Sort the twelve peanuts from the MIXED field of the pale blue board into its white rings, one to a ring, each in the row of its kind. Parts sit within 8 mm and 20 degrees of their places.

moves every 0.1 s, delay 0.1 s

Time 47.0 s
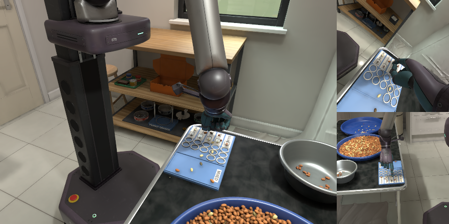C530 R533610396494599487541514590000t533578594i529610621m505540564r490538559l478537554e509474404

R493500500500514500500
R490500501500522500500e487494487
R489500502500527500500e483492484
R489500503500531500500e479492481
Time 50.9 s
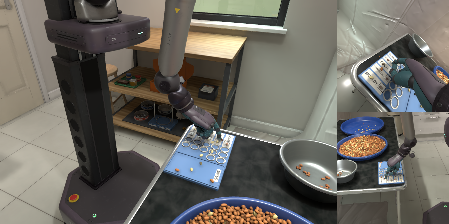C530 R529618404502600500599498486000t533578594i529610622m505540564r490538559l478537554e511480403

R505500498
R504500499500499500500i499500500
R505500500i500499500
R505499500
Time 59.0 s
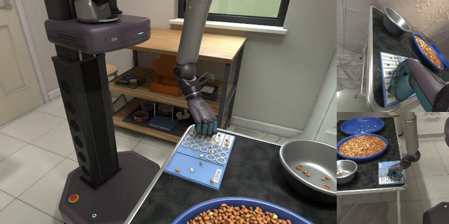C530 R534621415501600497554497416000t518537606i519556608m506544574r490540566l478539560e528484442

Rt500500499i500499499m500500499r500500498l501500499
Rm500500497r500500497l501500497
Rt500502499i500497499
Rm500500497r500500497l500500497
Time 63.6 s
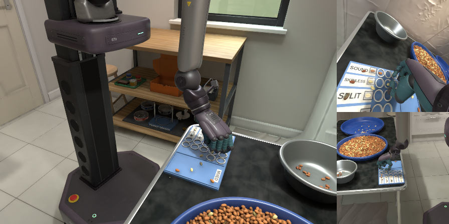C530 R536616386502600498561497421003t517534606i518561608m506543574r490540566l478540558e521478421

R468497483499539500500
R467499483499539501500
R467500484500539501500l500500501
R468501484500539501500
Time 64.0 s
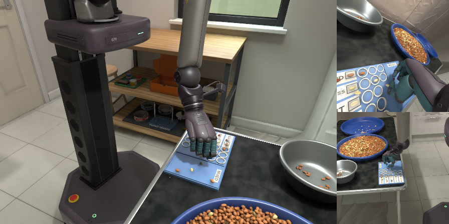C530 R527615381501600497526497403003t517534606i518561608m506544574r490540566l479539559e523479427

R470502484500537500500e512517531
R473503484500536499500e506512511
R474505485500534499500e498505484
R474506486500532500500
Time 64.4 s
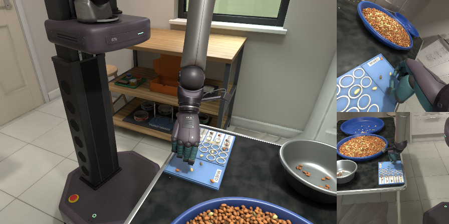C530 R516616376499600497483497401003t517534606i518561608m506544574r490540566l479539560e526483435

R475506488500529501500
R478505491500525501500
R485503494501517500500
hold
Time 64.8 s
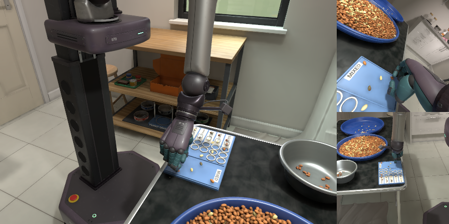C530 R509618371498600497452497413003t517534606i518561608m506544574r490540566l479539560e523482423

hold
R499500500500501500500
R499500500
hold
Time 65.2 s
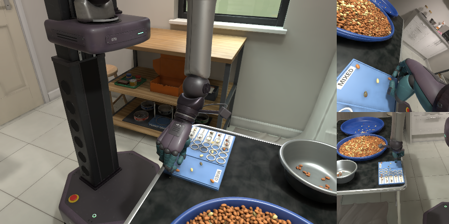C530 R507618371498600498445497417003t517534606i518561608m506544574r490540566l479539560e521482419

hold
R500502499
R501504498
R501507498
R500507499
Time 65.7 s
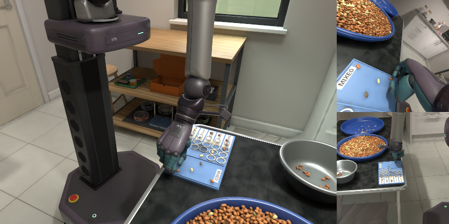C530 R507619370498600498445497417003t517534606i518561608m506544574r490540566l479539560e521483419

R501505502
R502503505
R504502507
R504501507
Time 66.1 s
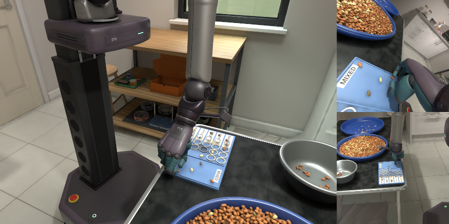C530 R508621371498600498445497417003t517534606i518561608m506544574r490540566l479539560e522485419

hold
R500498502
R499495500
R498492500
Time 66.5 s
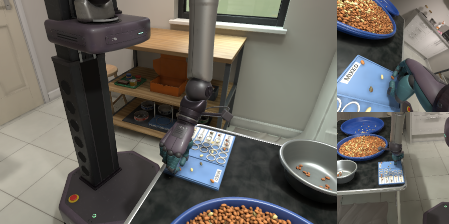C530 R509621373498600498445497417003t517534606i518561608m506544574r490540566l479539560e522484419

R498491501
R497492502
hold
R498497502
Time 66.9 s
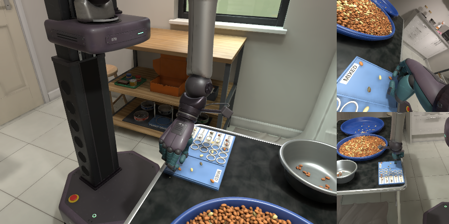C530 R509618373498600498445497417003t517534606i518561608m506544574r490540566l479539560e522482420

hold
hold
hold
R500502497500513500500
R500505496500523500500e488507470
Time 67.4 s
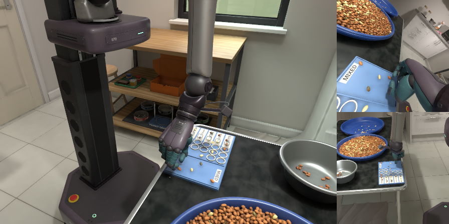C530 R509618373498600498445497417003t517534606i518561608m506544574r490540566l479539560e522482420

R500508496500523500500e490509473
R499509498
R499507499
R499505500
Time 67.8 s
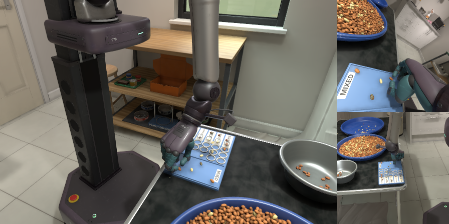C530 R509620372497600498428497431003t517534606i518561608m506544574r490540566l479539560e519484412

hold
hold
hold
hold
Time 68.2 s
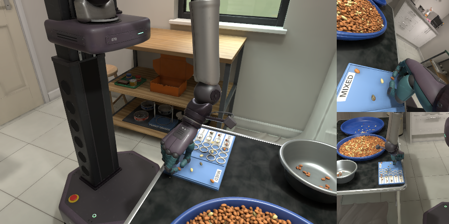C530 R509621372497600498427497431003t517534606i518561608m506544574r490540566l479539560e519485412

hold
Rt500504500i501495500
R499500500500501500500
Ri500495500
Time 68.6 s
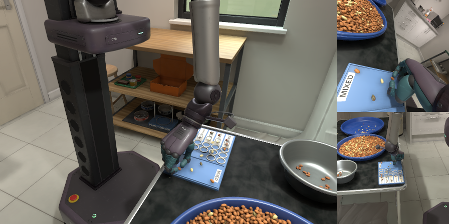C530 R509621372497600498427497431002t517534606i518560608m506544574r490540566l479539560e519485412

Rt500502500i500495500
Rt500499500i500497500
Rt500499499i500498499m500500499r500500499l500500499
Rm500500497r500500497l500500498
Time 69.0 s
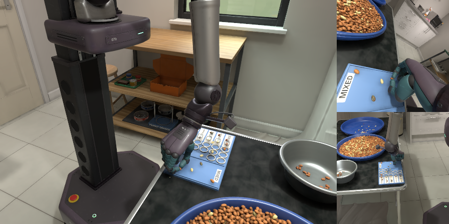C530 R509621372497600498427496432000t517537607i519555608m506544574r490540566l479539560e519485412

Rt500503499i500497499l501500497
Rm500500497r500500497
Rm500500497r500501498l500500498
R499498500t501502499r500501498
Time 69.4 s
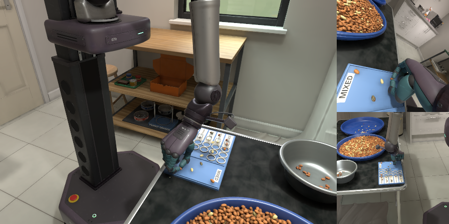C530 R509621372497600498427497432000t517537606i519554608m506544571r490540563l479539557e519485412

R499495500
R499490500
R499486500
R499488500
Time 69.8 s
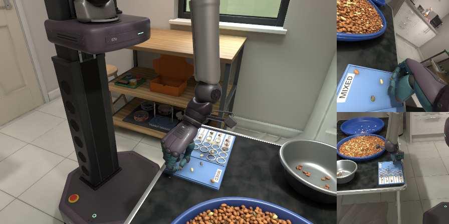C530 R509620372497600498427497432000t518537606i519554608m507544569r490541561l478539556e518484412

hold
hold
hold
hold
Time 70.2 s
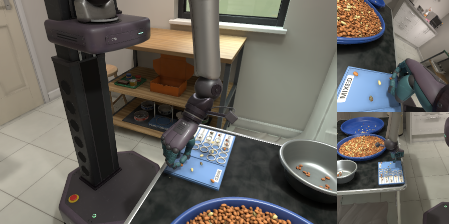C530 R509617372497600498427497432000t518537606i519553608m507544569r490541561l478539556e517481412

R503498502500492500500
R508496504500484499500
R514495506501476499500
R518494507501470499500e515497538
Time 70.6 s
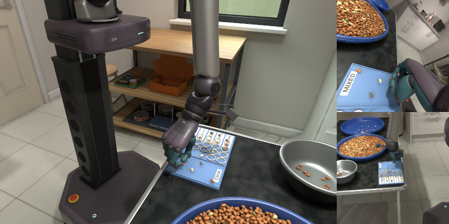C530 R511616373498600498437497422000t518537606i519553608m507544569r490541561l478539556e519480416

R521495508500466500500e518500548
R522495509500463500500
R522496509500464500500i501497498l501501499
R518497509501467500500e510505533
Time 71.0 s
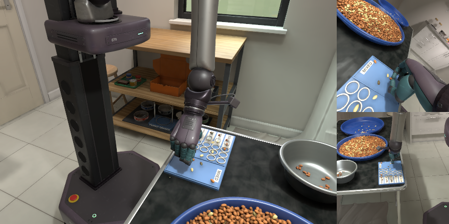C530 R519615375499600497473497404000t518537606i519553608m507544569r490541561l478540556e525481433

R517498509501468500500e498495498
R518499509501466500500i500499500e489488470
R523500509501463499500t500501500
R525500510501461499500
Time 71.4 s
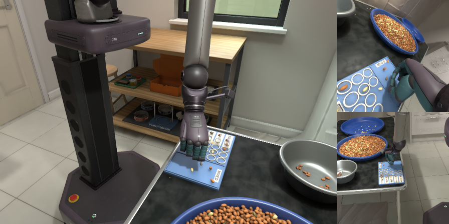C530 R524615378499600498505498400000t518538605i520551607m506544569r490541561l479540555e525480432

R520500508501470499500t500502500
hold
Ri500499499
Ri500498499
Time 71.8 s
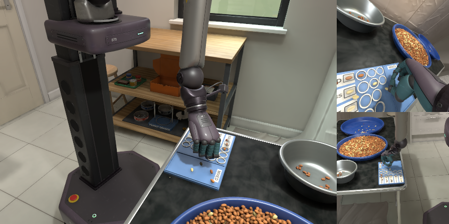C530 R530615380500600499535499406000t518539606i519551607m506544569r490541561l479540555e521477422

hold
hold
R499498496500493500500
R499497492500485500500t500501500i500500499l500500501
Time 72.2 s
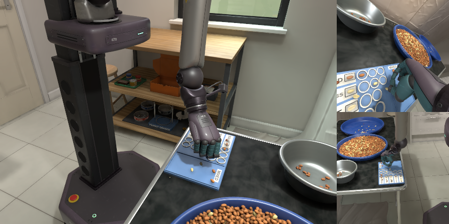C530 R530615380500600499537499407000t518539606i519551607m506544569r490541561l479540555e520477421

R499496487500476500500t500498500i500505500m500500502r500500502l500500502
R500497485501470500500t500495501i499508501r500499504
R500497483501466500500t500495500i499508501m500500502r500499504l500500502
R500498482501464500500m500500502r500500502l500500502
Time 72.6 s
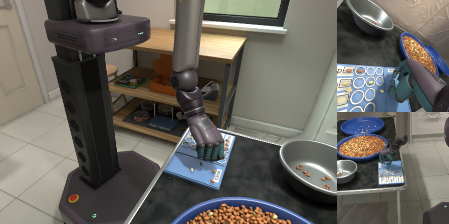C530 R530614375499600499563500423001t518535606i519558608m506544571r490540565l479540557e512475407

R500498481501463500500m500500502r500500501
R500500481501462500500m500500502l500499501
R500501480501462500500m500500502
R499503481501462500500
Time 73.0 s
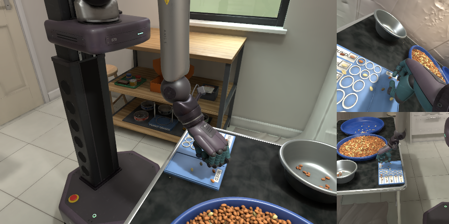C530 R531614370499600500587501451003t518534606i518560608m507544573r490540566l478540559e501475394

R499503481500465499500l501499501
R499503481499468499500e460515469
R499504481499470500500e488514488
R499506484500470501500e510515500
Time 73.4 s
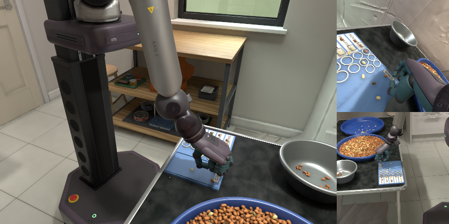C530 R531615363500600500600500492003t518534606i518561608m507544574r490540566l479539560e482480378

R499507487500471501500
R499506490501475501500
R498505492500481501500
R498503495500488501500
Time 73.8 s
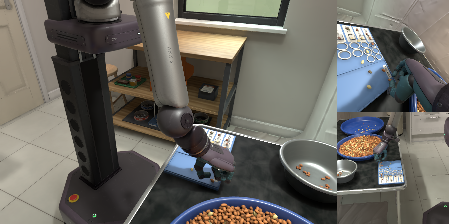C530 R531617359499600500598501519003t518534606i518561608m507544574r490540566l479539560e486484379

hold
hold
hold
hold
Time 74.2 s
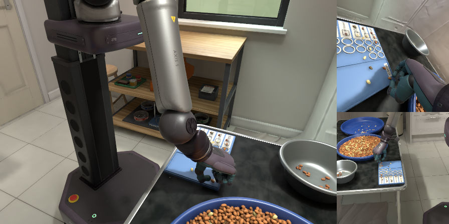C530 R531618358498600500596502527003t518534606i518561608m507544574r490540566l479539560e489486380

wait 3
R499499501500508500500
R500499501500517499500
R500498501500527499500
R499498501500532499500
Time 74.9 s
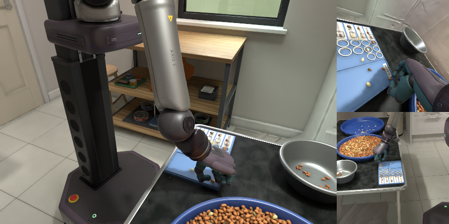C530 R531618358499600500599501516003t518534606i518561608m507544574r490540566l479539560e488485379

R499499502500534499500e473494488
R498500504501532500500e493495498
R497500505501532500500e525492517
R499499504500535500500e550490534
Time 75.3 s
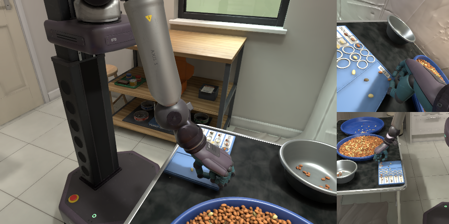C530 R531618359500600501597501474003t518534606i518561608m507544574r490540566l479539560e483482378

R499499501499539500500e560493544
R499498499498542500500
R498498499498543500500
R499498500498543499500
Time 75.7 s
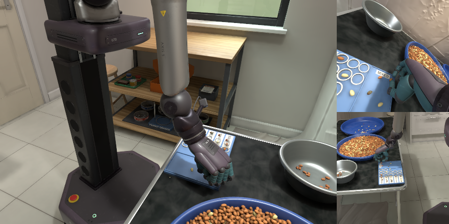C530 R531618360500600501580501440003t518534606i518561608m507544574r490540566l479539560e497480388

R499498501498543499500
R499499501498543500500
R499499501498543500500
R499500502498543500500
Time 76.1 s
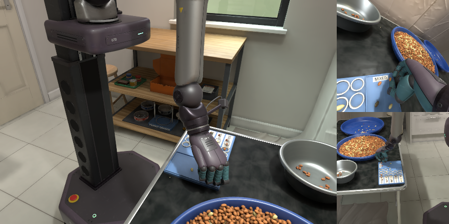C530 R530618360500600500542500409003t518534606i518561608m507544574r490540566l479539560e514481405

R499500502498543500500
R501500503499542499500e540576631
R506497502498540498500e522596631
R510495502498539498500e503601608
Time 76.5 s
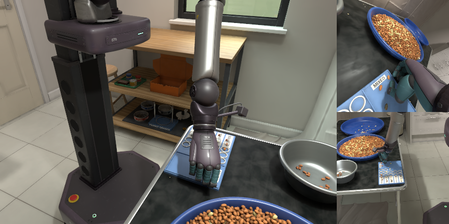C530 R528619361499600500489500401003t518534606i518561608m507544574r490540566l479539560e531501447

R509495502497540499500e491588571
R504497502497539501500
R500498502498537502500
R498499501499531501500
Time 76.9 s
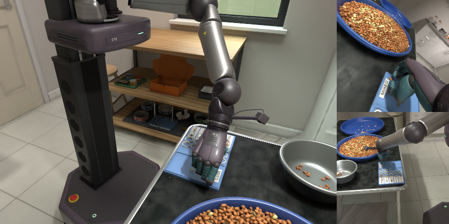C530 R531618361499600498452498412003t518534606i518561608m507544574r490540566l479539560e529522464

R498499501499525501500
hold
R498500500500508500500
hold
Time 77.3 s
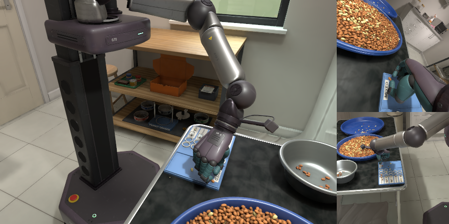C530 R531618361497600497431496427003t518534606i518561608m507544574r490540566l479539560e528528462

R499500500
hold
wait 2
R500502499
R501504498
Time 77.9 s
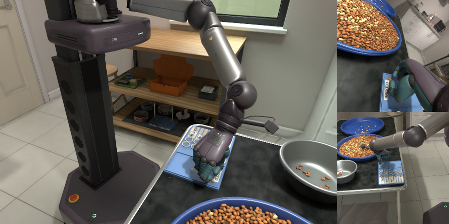C530 R531618361498600497430496429003t518534606i518561608m507544574r490540566l479539560e528529462

R500506498
R500507499
R501506501
R503504504
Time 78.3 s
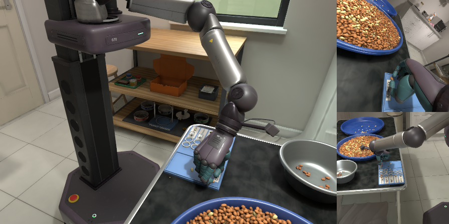C530 R531620361498600497430496429003t518534606i518561608m507544574r490540566l479539560e528530461

R504502505
R504501505
R502499503
R500497501
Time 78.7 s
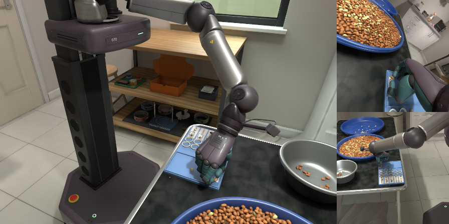C530 R533621363498600497430496429003t518534606i518561608m507544574r490540566l479539560e528530461

R499494500
R498492500
R498492501
R497492502
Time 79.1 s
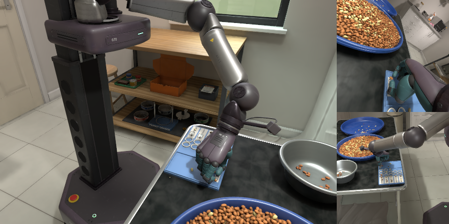C530 R533619363498600497430496429003t518534606i518561608m507544574r490540566l479539560e528529462

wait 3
R499499500
hold
hold
R500502497e499506497
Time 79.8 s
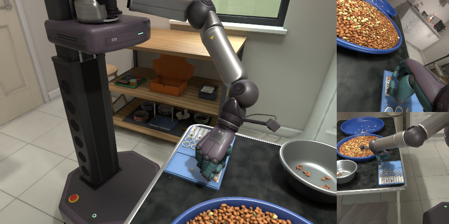C530 R532618363498600497430496429003t518534606i518561608m507544574r490540566l479539560e528528463

R500505495
R500508495
R500508497
R500507498
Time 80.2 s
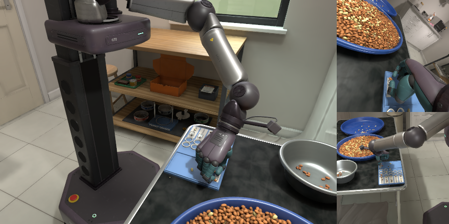C530 R533619362498600497430496429003t518534606i518561608m507544574r490540566l479539560e528530462

R499505499
hold
hold
hold
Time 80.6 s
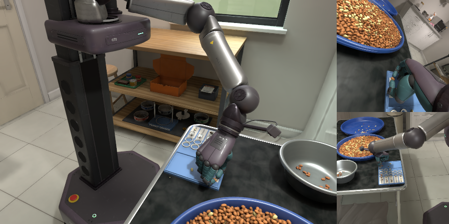C530 R533621362498600497430496429003t518534606i518560608m507544574r490540566l479539560e528531461

hold
hold
Rt499505500i500495500
R499499500500499500500t500505500
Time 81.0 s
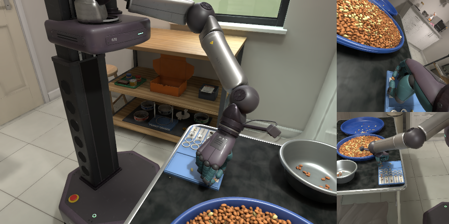C530 R533621362498600497430496429003t518534606i518560608m507544574r490540566l479539560e528531461

Ri501495500
Ri500495500
Rt500497500i500499500
Rt500499499i500498499m500500499r500500499l500501498
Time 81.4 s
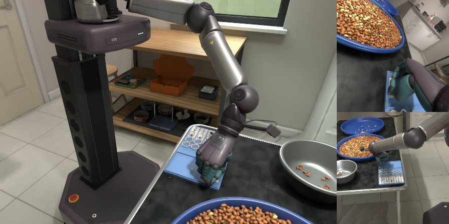C530 R533621362497600497431496428000t518537607i519555609m507544574r490540566l479539560e528531461

R499500500i500499498m500500497r500500497l500500498
Rt500502499i500497498l500500497
Rm500500497r500500497l500500498
Ri500498500r500501498l500501498
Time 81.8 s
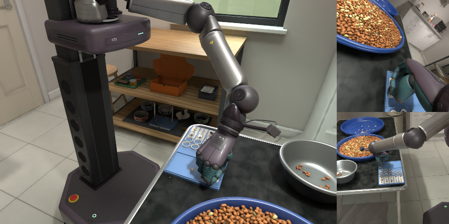C530 R533621362497600497431496428000t518536606i519554607m507544571r490540563l479539558e528531461

R499497500m500500498
R499494500
R499489500
R499486500t500502500i500498499
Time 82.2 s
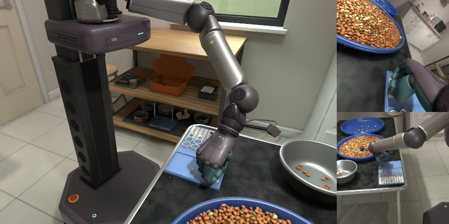C530 R533621362498600497431496428000t517537606i519553608m507544569r491541561l479540556e528531461

R498489500r499500499
hold
R499497500t500501500
hold
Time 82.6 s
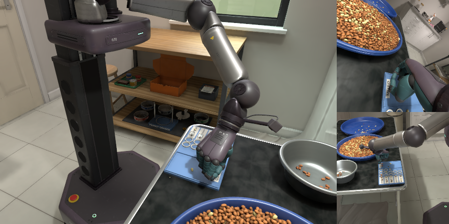C530 R533617362498600497431496428000t518538606i519552607m507544569r490541561l479540556e528528462

hold
R497496502r500500501
R495493504500501500500t500498500i500503500m500500502r500500502l500500501
R495493505t500495501i499507501m499500505l501499503
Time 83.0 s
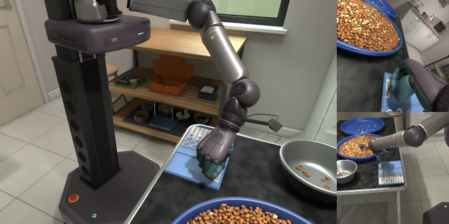C530 R533617362497600497431496428000t518539606i519552607m507544569r490541561l479540556e529527463

Ri499508501r500500502
Rr500500502l500499502
Rm500500501r500500502l500500502
Rt500499500r500500502
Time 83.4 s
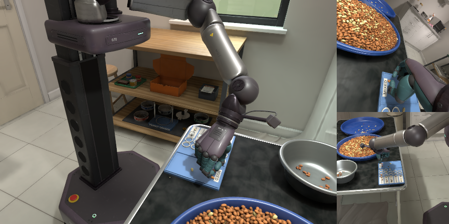C530 R532615363497600497430496429002t517534607i518560608m506544574r490540564l479539558e529527464

hold
hold
R498505503500514500500
R497509505500526500500
R497509505500524500500
